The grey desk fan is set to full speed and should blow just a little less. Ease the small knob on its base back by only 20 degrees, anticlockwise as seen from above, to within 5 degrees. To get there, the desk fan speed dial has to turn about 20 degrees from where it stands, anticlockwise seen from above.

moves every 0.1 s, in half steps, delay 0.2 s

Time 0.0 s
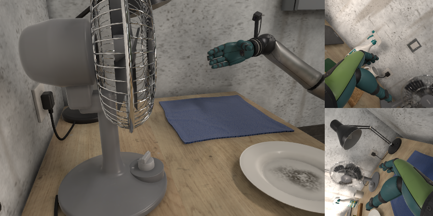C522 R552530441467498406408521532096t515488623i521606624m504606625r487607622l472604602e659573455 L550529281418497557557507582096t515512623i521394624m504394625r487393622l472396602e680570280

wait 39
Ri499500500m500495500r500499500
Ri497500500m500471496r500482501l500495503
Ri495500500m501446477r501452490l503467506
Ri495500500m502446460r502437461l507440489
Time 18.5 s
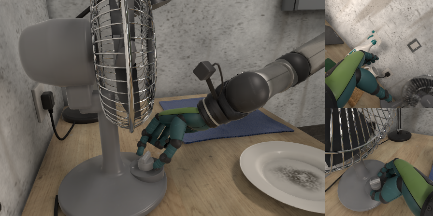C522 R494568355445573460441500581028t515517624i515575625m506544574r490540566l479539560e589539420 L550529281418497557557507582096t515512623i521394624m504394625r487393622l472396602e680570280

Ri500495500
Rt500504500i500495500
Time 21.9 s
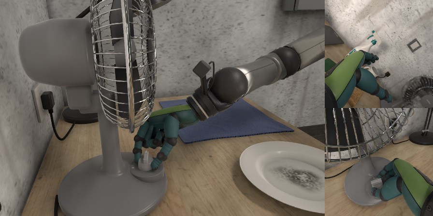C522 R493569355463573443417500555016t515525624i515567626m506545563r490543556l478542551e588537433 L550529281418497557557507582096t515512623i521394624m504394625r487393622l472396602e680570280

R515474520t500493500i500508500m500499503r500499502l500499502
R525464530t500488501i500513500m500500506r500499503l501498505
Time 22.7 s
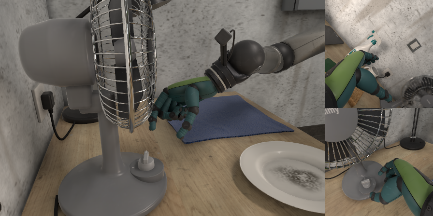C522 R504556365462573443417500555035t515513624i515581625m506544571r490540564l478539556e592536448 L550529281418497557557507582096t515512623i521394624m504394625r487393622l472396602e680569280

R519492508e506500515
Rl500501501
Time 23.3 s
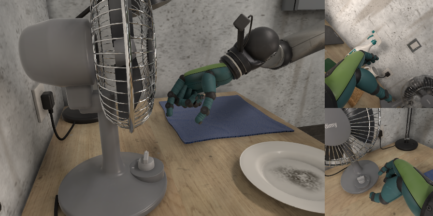C522 R512551370463574443416500555035t515512624i515581625m506543574r490540566l479539559e594535455 L550529281418497557557507582096t515512623i521394624m504394625r487393622l472396602e680570280

hold
hold
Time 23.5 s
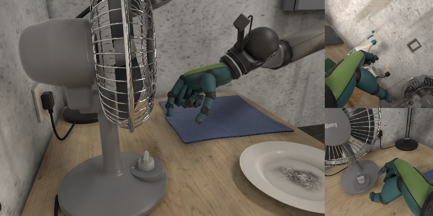C522 R512551370463574443416500554035t515512624i515581625m506543574r490540566l478539559e594535455 L550529281418497557557507582096t515512623i521394624m504394625r487393622l472396602e680570280

hold
hold
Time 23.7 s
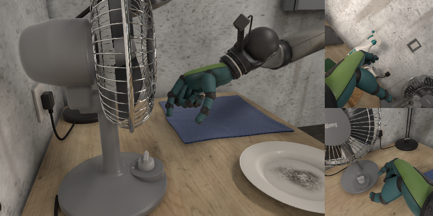C522 R512551370463574443416500554035t515512624i515581625m506543574r490540566l478539560e594535455 L550529281418497557557507582096t515512623i521394624m504394625r487393622l472396602e680570280

hold
hold
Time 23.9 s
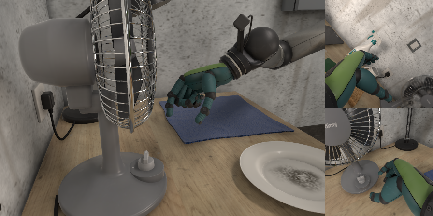C522 R512551370463574443416500554035t515512624i515581625m506543574r490540566l478539560e594535455 L550529281418497557557507582096t515512623i521394624m504394625r487393622l472396602e680570280

hold
hold
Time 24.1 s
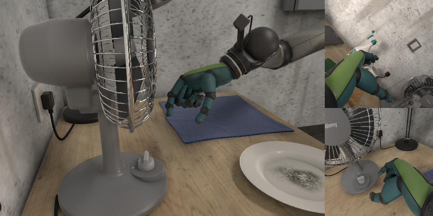C522 R512551370463574443416500554035t515512624i515581625m506543574r490540566l478539560e594535455 L550529281418497557557507582096t515512623i521394624m504394625r487393622l472396602e680570280

hold
hold
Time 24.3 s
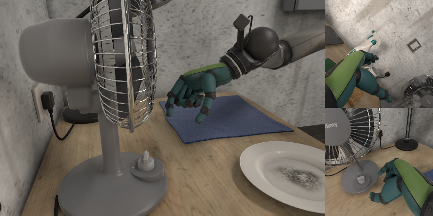C522 R512551370463574443416500554035t515512624i515581625m506543574r490540566l478539560e594535455 L550529281418497557557507582096t515512623i521394624m504394625r487393622l472396602e680570280

hold
hold
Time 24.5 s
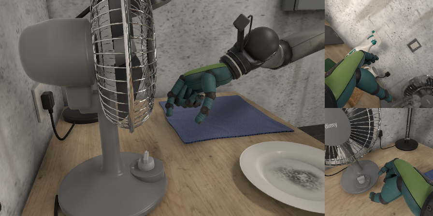C522 R512551370463574443416500554035t515512624i515581625m506543574r490540566l478539560e594535455 L550529281418497557557507582096t515512623i521394624m504394625r487393622l472396602e680570280

hold
hold
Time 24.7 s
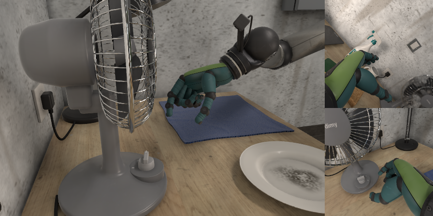C522 R512551370463574443416500554035t515512624i515581625m506543574r490540566l478539560e594535455 L550529281418497557557507582096t515512623i521394624m504394625r487393622l472396602e680570280

hold
hold
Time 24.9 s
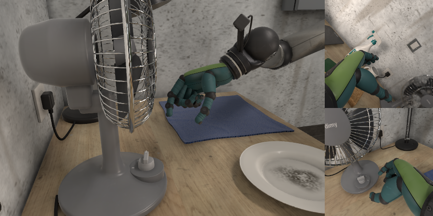C522 R512551370463574443416500554035t515512624i515581625m506543574r490540566l478539560e594535455 L550529281418497557557507582096t515512623i521394624m504394625r487393622l472396602e680570280

hold
hold
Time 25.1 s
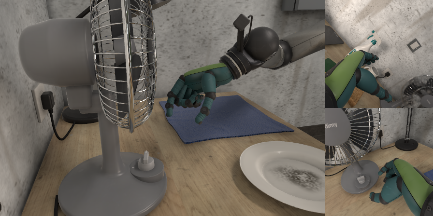C522 R512551370463574443416500554035t515512624i515581625m506543574r490540566l478539560e594535455 L550529281418497557557507582096t515512623i521394624m504394625r487393622l472396602e680570280

hold
hold
